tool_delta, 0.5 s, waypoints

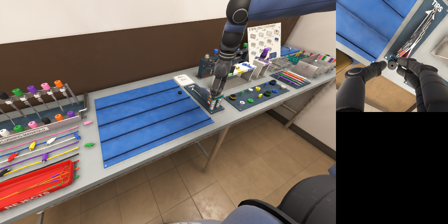R 245 416 571, 0 100 0, 53 0 85, 26, tips 0 -25 177, 15 24 178, -15 23 178. Base. Head -14 44. Camera 537, 0 70 71, 100 0 0

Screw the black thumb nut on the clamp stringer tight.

R500501500500500505492t500500500i500492500m500492500 B500501500 E501500
